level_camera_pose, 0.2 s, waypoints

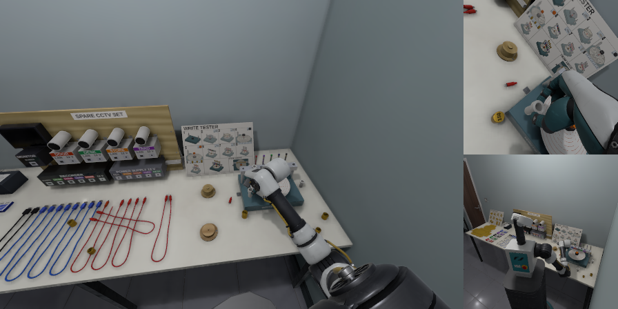R 84 586 490, 0 100 -1, -49 0 87, 11, tips 15 29 124, 16 64 125, 7 45 63, -10 43 56, -22 42 51. Base. Camera 738, 0 62 78, 100 0 0
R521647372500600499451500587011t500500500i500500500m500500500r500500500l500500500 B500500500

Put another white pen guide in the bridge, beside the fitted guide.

R527639385500600500468500595000t501511497i501489497m500499501l501499501
